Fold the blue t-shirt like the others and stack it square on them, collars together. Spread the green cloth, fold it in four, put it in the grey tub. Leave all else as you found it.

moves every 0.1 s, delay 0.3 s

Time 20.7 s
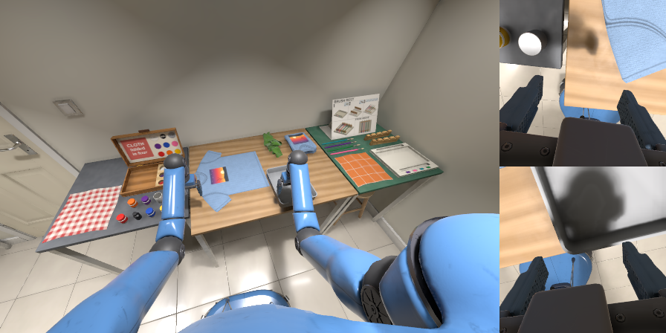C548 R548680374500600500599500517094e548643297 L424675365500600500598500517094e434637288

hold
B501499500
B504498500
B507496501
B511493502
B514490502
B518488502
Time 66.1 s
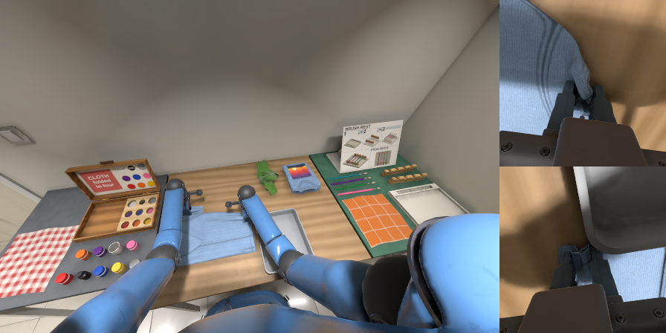C547 R494709352500600500518500402023e532649282 L414709361500600500482500598023e431640284

hold
hold
R500503500 L500504500
R500503500499500500496 L500504500500500500496
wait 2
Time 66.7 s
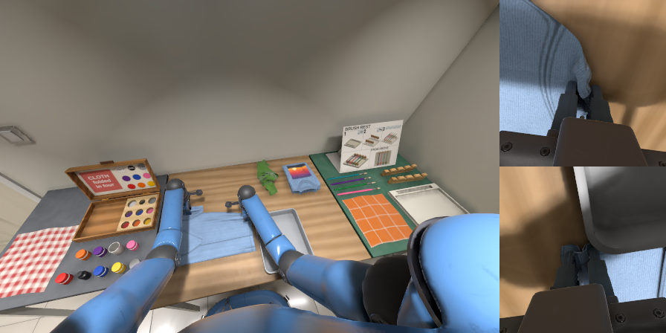C547 R494709352500600500518500402017e532649282 L414709361500600500482500598017e431640284

hold
R500503501500500500496 L499504500500500500495
hold
R500504500
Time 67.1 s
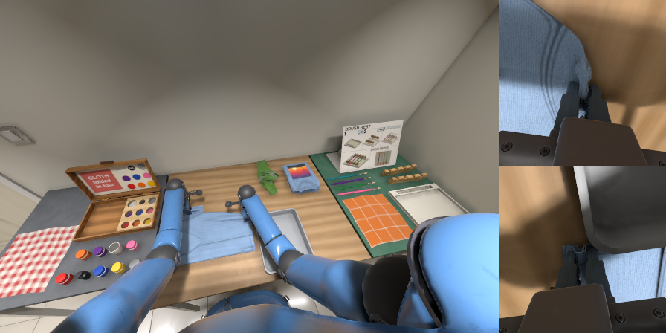C547 R494709352500600500518500402013e532649282 L414709361500600500482500598014e431640284

hold
R500503500500500500497 L500505500500500500497
hold
L500504500500500500503
hold
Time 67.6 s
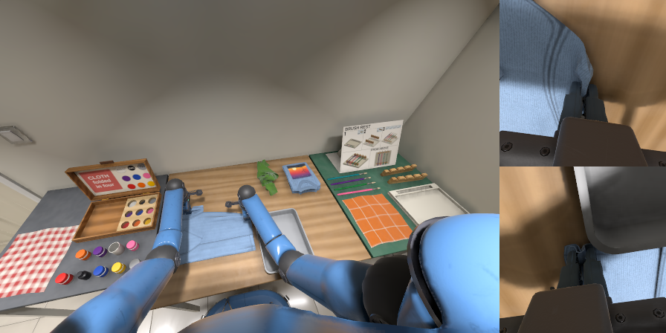C547 R494709352500600500518500402005e532649282 L414709361500600500482500598005e431640284

R500504500 L499505500500500500495
hold
L500505499
hold
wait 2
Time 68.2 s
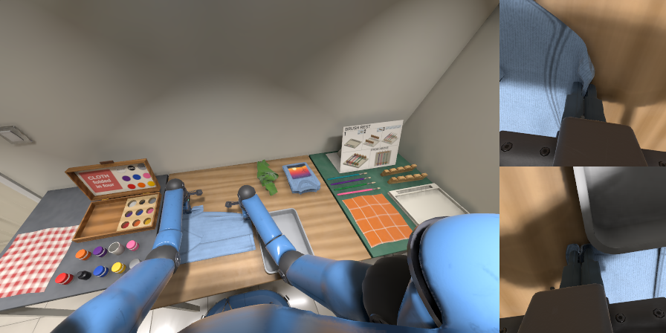C547 R494709352500600500518500402005e532649282 L414709361500600500482500598004e431640284

R500503500
hold
hold
L500504500
R500504501
hold
hold
R500503500 L500505500
hold
hold
R500504500 L499504499
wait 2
R501503500
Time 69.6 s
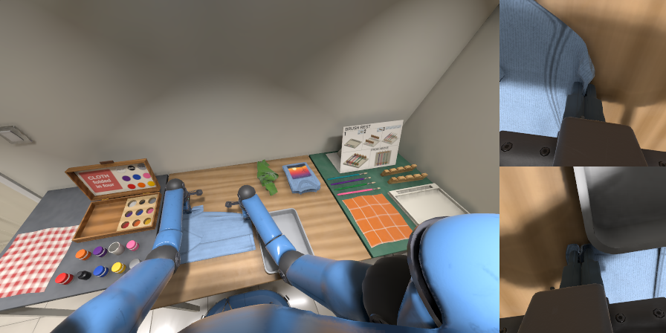C547 R494709352500600500518500402005e532649282 L414709361500600500482500598004e431640284

hold
L500504500
R500504500
hold
L500503500
R500503500
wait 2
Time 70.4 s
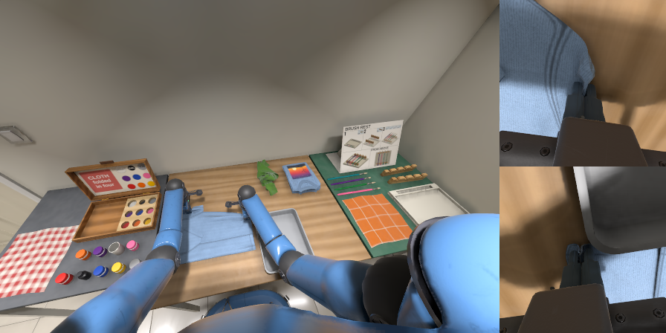C547 R494709352500600500518500402005e532649282 L414709361500600500482500598004e431640284

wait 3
R500504500
hold
hold
R500503500
L500504500
hold
hold
L499503499
R500504500
hold
L500504500
R501503500
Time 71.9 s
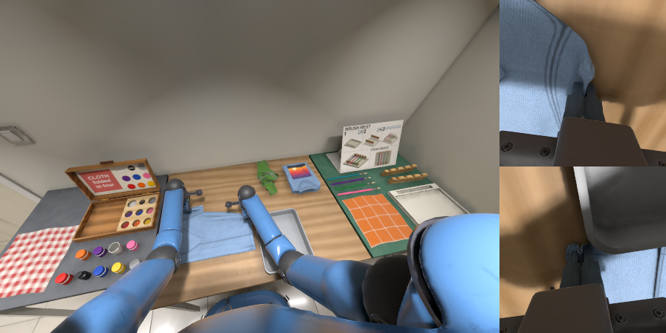C547 R494709351500600500518500402005e532649281 L414709361500600500482500598004e431640283

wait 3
R500504500 L500503499
hold
hold
R500503500 L500504500
hold
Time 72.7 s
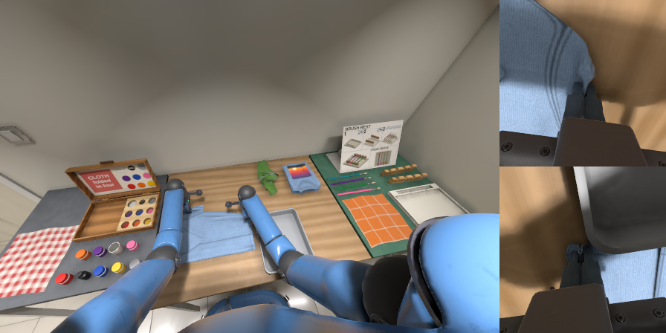C547 R494709352500600500518500402005e532649281 L414709361500600500482499598004e431640283

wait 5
L499503500
R500502501501500500500 L499501500501500500500
R500500501502500500500 L500497500502500501500
R500498501503500500500 L500493499503500501500
R501497501504500500500 L500489498505500501500
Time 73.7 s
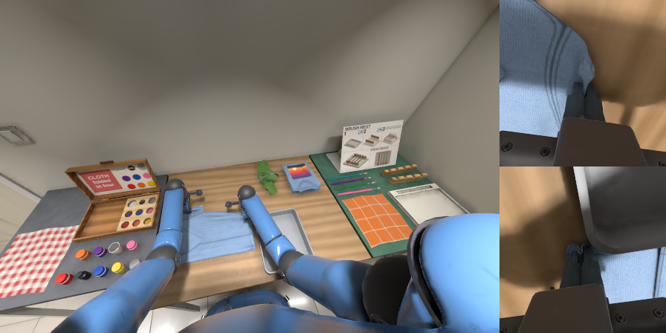C547 R494709351500600500518500402005e532649281 L414709361500600500482499598004e431640283

R501495500505500500500 L500487497505500501500
R500494500506499500500 L500487495505500501500
R500495500506499501500 L501488494505500501500
R500496500506500501500 L501489494506500501500
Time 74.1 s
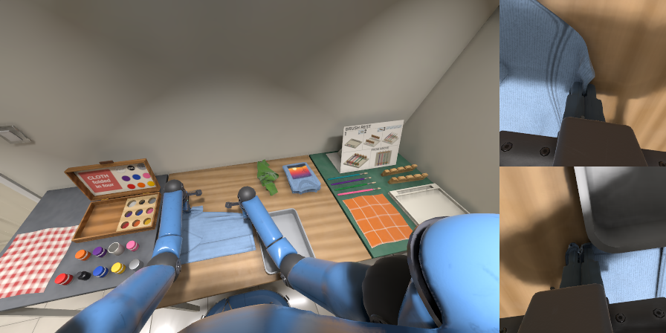C548 R494708351500600505518505402005e533650279 L415706359498600506482494598004e432643278

R500497500506500500500 L501489494507500501500
R500497501507500500500 L502490491507500501500
R500497501509500500500 L502490488508500501500
R500497499509500500500 L503490485509500502500
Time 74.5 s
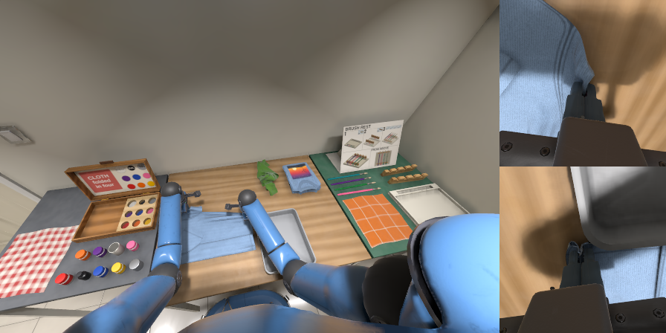C548 R494706351499599515518514403005e535651275 L415700357497599515482485597004e433646272

R500497499509499500500 L503490483509500502500
R500498499509499500500 L503491482508500501500
R500498499509500500500 L504493481508500501500
R500498500509500500500 L504495481509500502500
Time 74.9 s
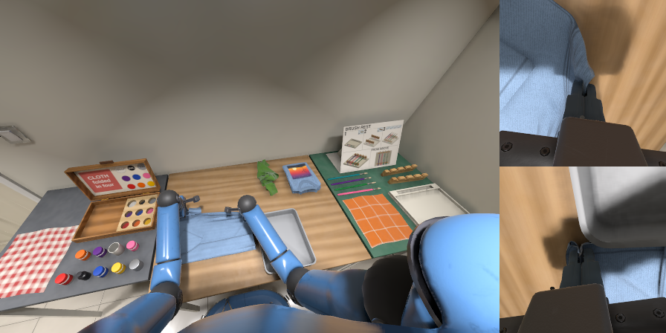C548 R494705352499596527519527405005e537653269 L416696351495596527483472595004e436651260

R501498499509500500500 L503497482509500502500
R500498499510499501500 L503499482508500502500
R500499499510499501500 L503502482508500502500
R501499499510499501500 L503504482508500502500
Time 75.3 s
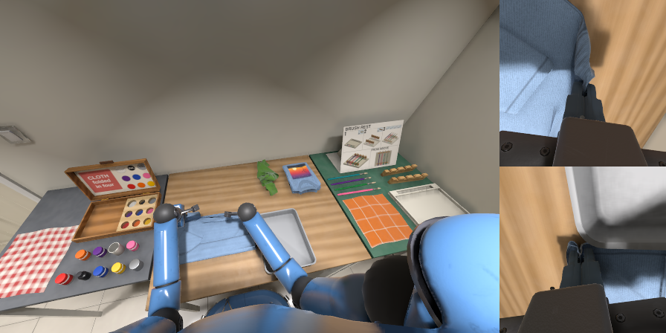C548 R494704351499592540519539410005e540654263 L417693343493592539484460590004e439654246

R500500499510499501500 L503505482509500501500
R500501499509499500500 L504506482509500501500
R500500499509499500500 L504507483508500502500
R500499499510499500500 L503507485508500502500
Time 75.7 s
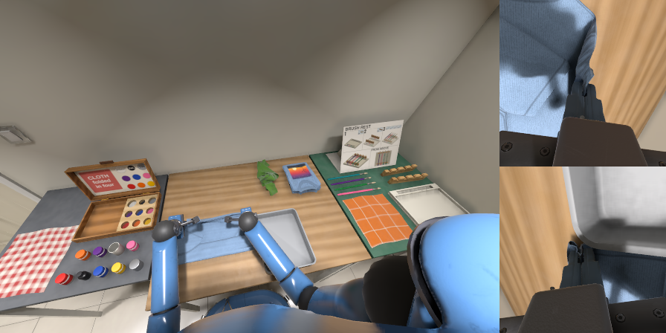C548 R494703351497585553520553417005e544655257 L419694335490586550485449585004e442655231

R501499499509499501500 L503507487508500501500
R501500499508499501500 L502507488507500501500
R500501499508500500500 L502507489506500502500
R500501499508500500500 L502508491506500501500
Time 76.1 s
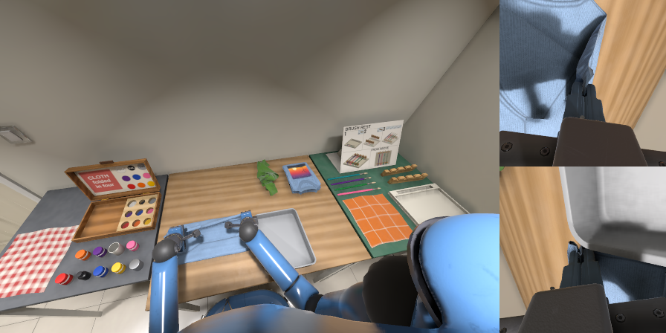C548 R494703351497576565521564426005e548655253 L420697328489579561486438577004e446653216

R500500499508499500500 L502508492507500501500
R501500499507499500500 L501507493506500501500
R500500499506499500500 L501506494505500501500
R500500500504499500500 L501504496504500501500
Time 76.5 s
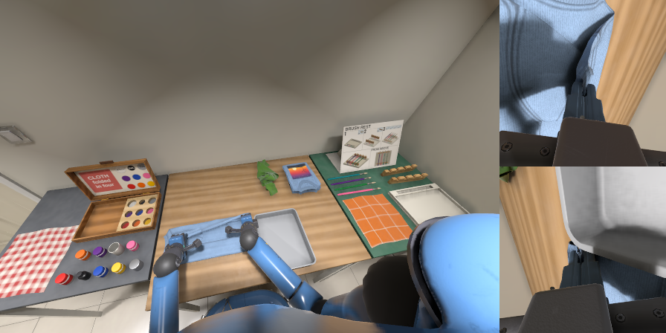C548 R494703350496568573521572434005e551655249 L421700324488572568487431571004e448651208

R500500500502500500500 L500502498
R500501500501500500500
hold
hold
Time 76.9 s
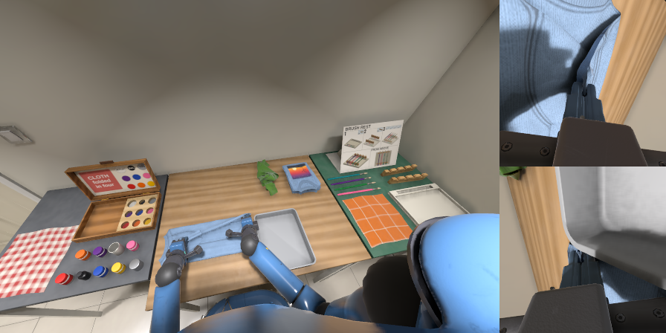C548 R494704350495562578522577440005e553655248 L421702321486567573488426566004e450649203

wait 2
R501499497
R501499494 L500500500
R502499491 L500500499
R502498489
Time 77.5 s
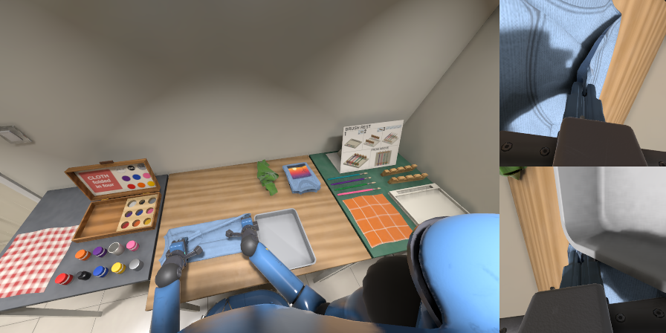C548 R494704350494562579522578441005e553655248 L421702321486567573488426566004e450649203

R502497488 L501500498
R503498488
R502499490
R501499493
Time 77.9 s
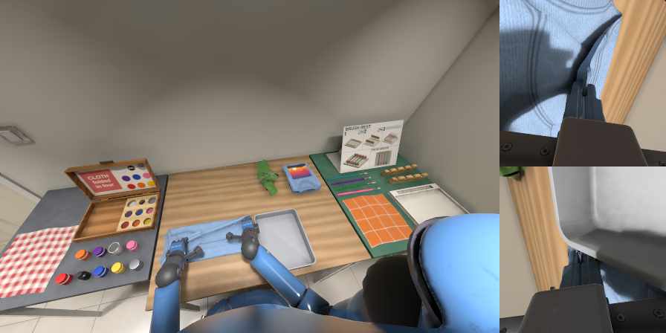C548 R495703346495562579522578441005e555654245 L421702321487567573488426566004e450649202

R501500496
R500500499
hold
hold
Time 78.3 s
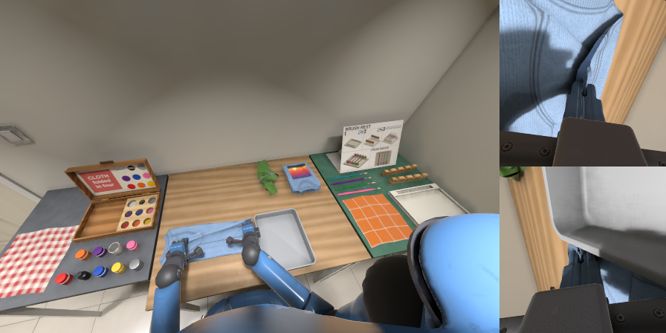C548 R496703342495561579522578441005e558654244 L421703321486567573488426566004e450649202

hold
R500500500500500500509 L500499499500500500510
hold
L500500500
hold
R500499500500500500512 L500500500501500500508
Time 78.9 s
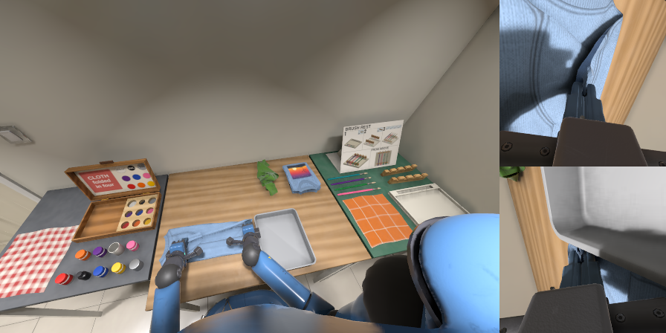C548 R496703341495562579522577441006e559654243 L421702320487567573488426566004e450649202

R499498501 L500498501
R499496502500500500512 L499497502500500500509
R498494504 L499496504
R498493506500500500512 L499495505500500500508
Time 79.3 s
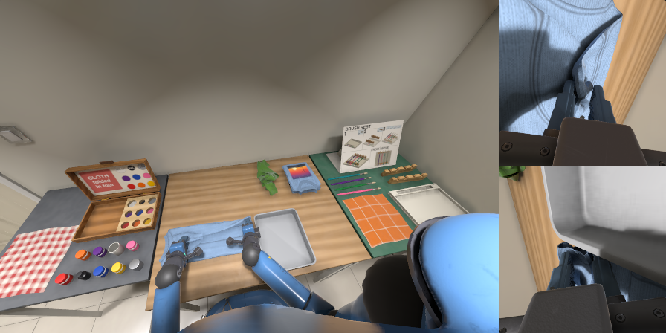C548 R496703342495562579522577441026e559654243 L421702320487567573488426566022e450649202

R498492507 L499494505
R498492506500500500511 L499494505500500500508
R498494504 L500495504
R499495503 L500496503
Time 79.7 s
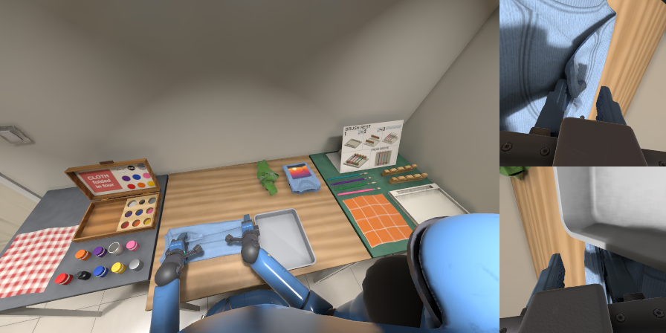C548 R495700344494562579522578441050e557654244 L421700322487567573488426566039e450649203

hold
hold
R500500498 L500500497498500500500
R500499495 L500499494497500500500
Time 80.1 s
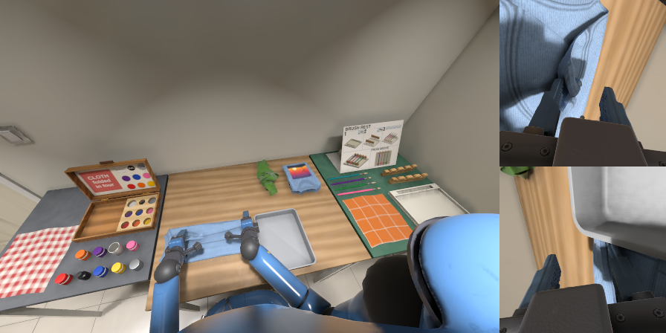C548 R494697345494562579522577441061e556654245 L421699324487567573488426566047e449649204

R501499491 L501498490497500499500
R502499488 L502498487497500499500
R502499486 L502497485497500499500
R502498486 L502496484497500499500
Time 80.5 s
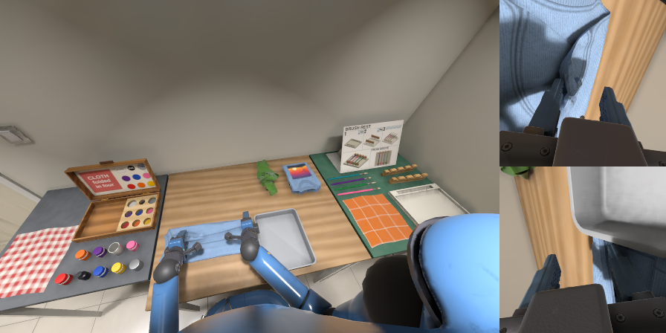C548 R494697344494561579522578441061e557654245 L421698322487569571488428568047e450649204

R501498487 L502496487497500500500
R502498488 L502496489496500500500
R501496490 L501494492496500499500
R501494491 L500493493495500499500
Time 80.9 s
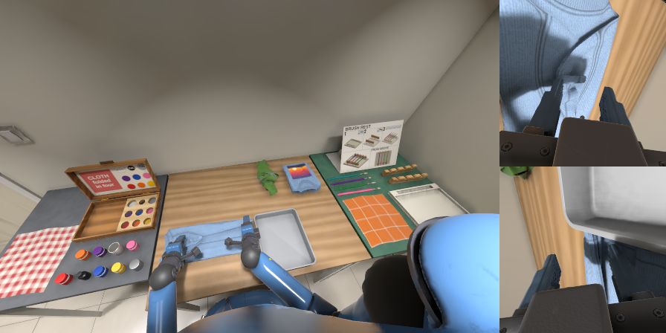C548 R495697338494561579522578441061e560653243 L422697316488572568487431571047e452648200

R501490492 L500491494495500499500
R501486493 L501488495495500499500
R501483493 L501486496495500499500
R501484494 L500486497495500499500
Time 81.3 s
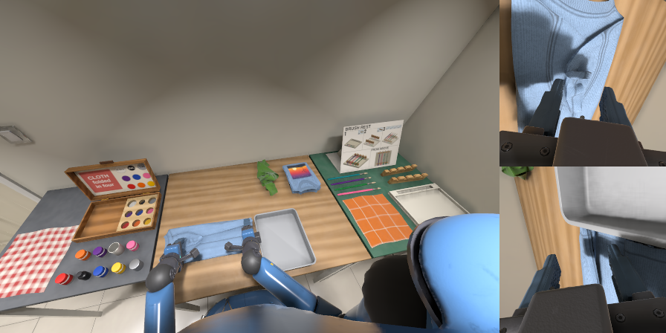C548 R496694333494562579522578441061e564653241 L422694312488577563486436576047e452647199

R500490496 L500492499
L500498500
hold
hold
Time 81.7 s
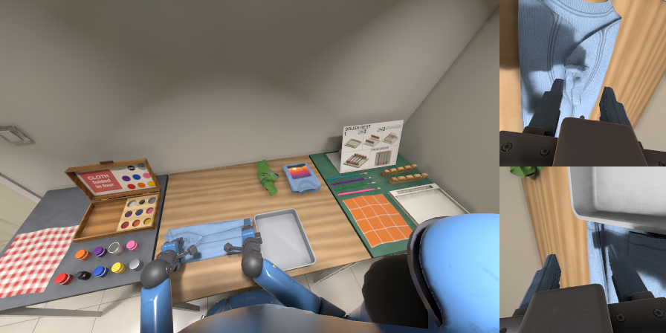C548 R496688331494561579522578441061e566652241 L422688310490581557485442580047e452648201

R500500500500499499500 L499500500499500500503
R499500500499497498503 L499500500498500500505
R498500500498494495500 L498500501498500500500
R497500500497490493504 L497500502497501499507
R496501499496488492500 L495500502496501499500
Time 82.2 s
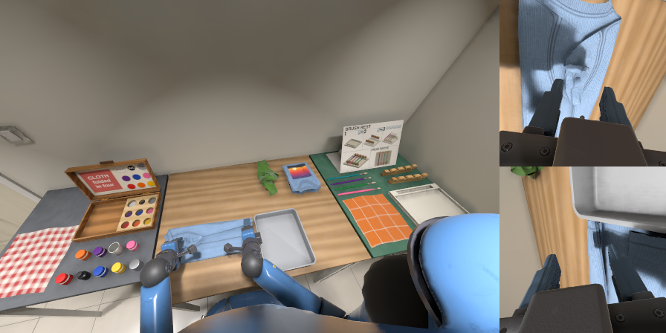C548 R496688331494562578524577441061e566652241 L422688310490582556485443581047e451648201

R496501499496487490500 L495501502495500499500
R496501499496486490500 L495501502495500499500
R496501499495486490500 L495501501496500499505
R496501499495487490500 L495501501496500499500
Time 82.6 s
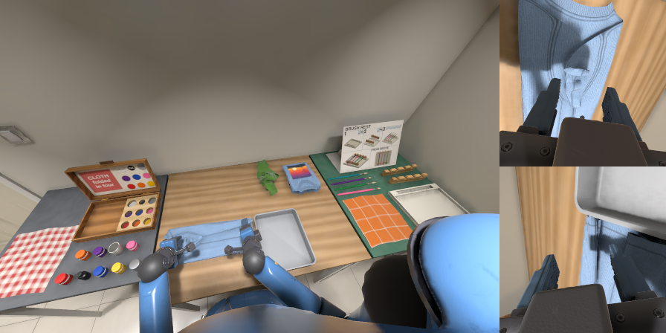C548 R494688330489567574541571442065e566652240 L420689311491585552485447584054e451649205

R496501499496487490503 L496501501495501499500
R497501499496486490500 L496501502495501499500
R497501499495486490505 L495501502495500499505
R497501499495487490500 L495501501495500499500
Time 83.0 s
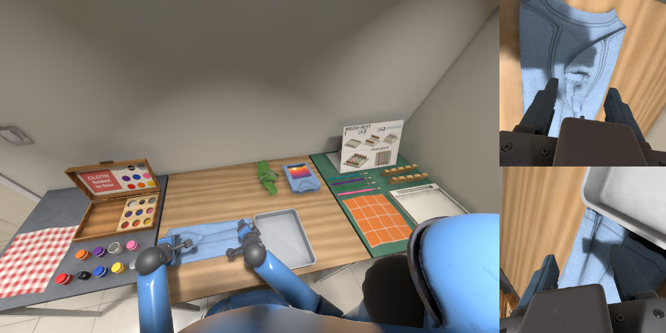C548 R493688330486574566563558449065e563653241 L418689312492589546485453587059e450651210

R497501500496487489500 L496501501495500499500
R498501499496486489500 L496501501495501500500
R497501499495486490500 L496501501495501500504
R498501499495486490500 L496501501496500499500
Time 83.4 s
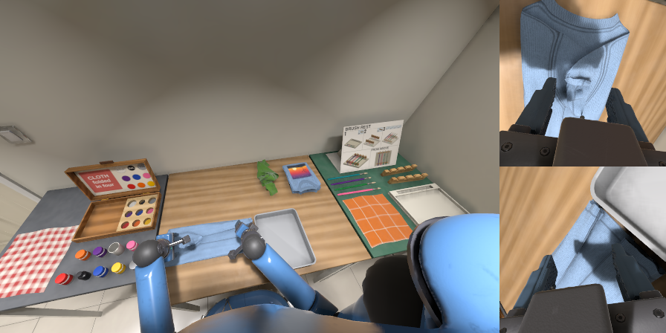C548 R491689329485580558581544460070e560653242 L416690312494592539485460591064e448653216

R498501499495487490503 L497502501496500499503
R498501499496487490500 L497501501495500499500
R498501499496486490504 L496501501495500499500
R499501499495486490500 L496501501495501499500
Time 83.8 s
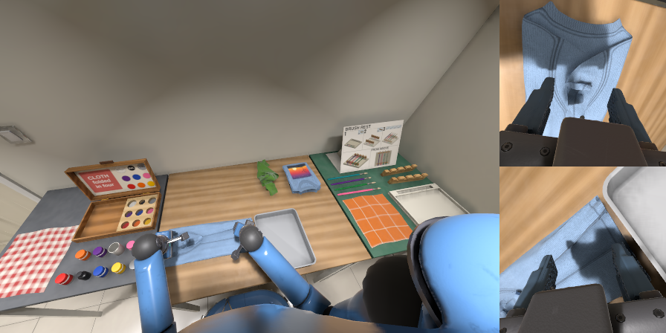C548 R490689329486586548593528477070e555654246 L415690313495594533485467593071e447654221

R499500499495487490506 L497502501495501499504
R499501499495487490500 L497501501496500499500
R498501499496486490500 L497501500496500499500
R498500500497484492500 L497501501496500500500
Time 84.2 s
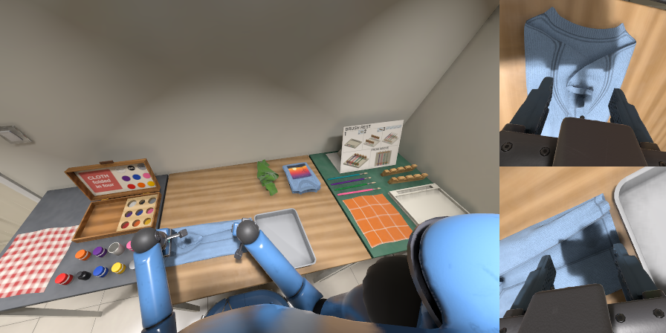C548 R490690329491591540599512496076e551655250 L413691313497597525486474596075e445655226

R498501500497483495500 L497502501496500500503
R498502500496483496500 L497503501497500499500
R497502500497482496504 L497502501498500500500
R497502500497481496500 L497503501497500500500
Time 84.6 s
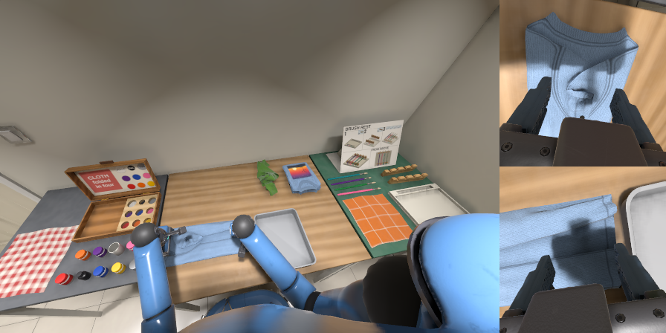C548 R489690329495594533598499519076e547655254 L412692314498598519485481597078e443655231

R497503499497482496505 L497503501497500500503
R497504500497482497500 L497503501498500500500
R498505500497481497500 L497504501498500499500
R498505500496481496500 L497504501497500499500
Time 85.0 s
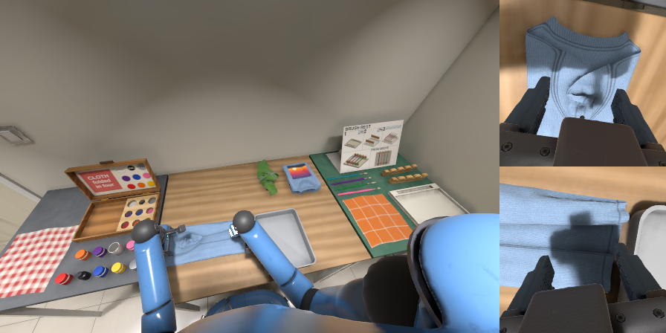C548 R488691329492596526589495546081e545655256 L410693314498599515485485598081e442655234

R498505500497482496503 L497504501497500500503
R498505500497482496500 L497504501497500500500
R498506499497482496500 L498504501
R498506499497482497500 L498505501498500500500
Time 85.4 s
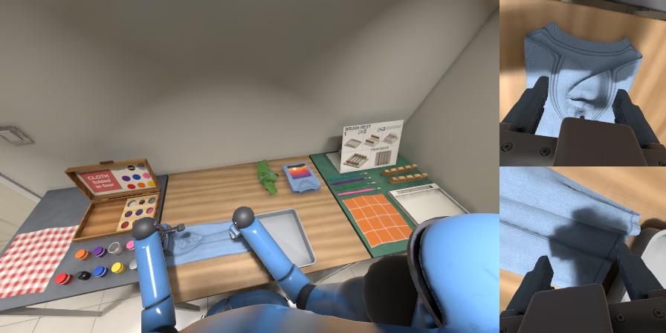C548 R486694329491598518572494569084e543655259 L409695315499599511485489598084e440655237

R499506499496482497503 L498505500497500500503
R499506500497482496500 L498505500497500500500
R499506500497481496500 L498505501497500500500
R499506500497481496500 L498505501497500499500
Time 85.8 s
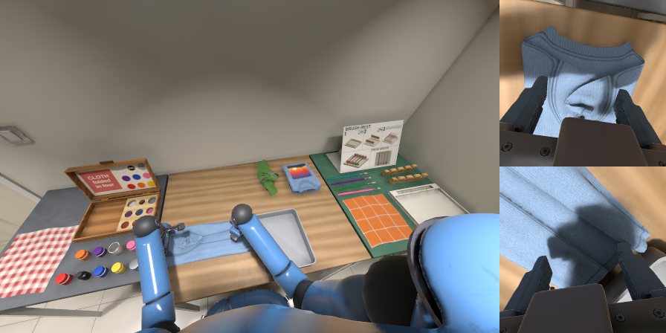C548 R486697328492599511549494587087e541654261 L408697315499600507485493599087e440655239

R500506500497482497503 L499506500498500499503
R500507499497482497500 L500506499498500500500
R501507499497483496500 L500505499498500500500
R500506499498486497500 L500505500498500500500
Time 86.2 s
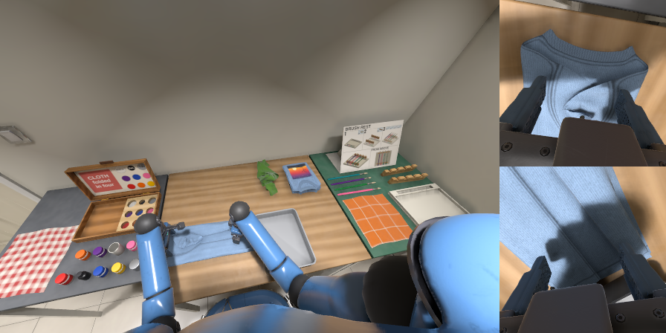C548 R485699328496600505522496597090e538654264 L407700315500600503485497599090e438655241

R500506500499489499500 L500506500
R500507500499492500500 L500507500
R500507500500493500500 L500508500
R501507500500494500500 L500508499
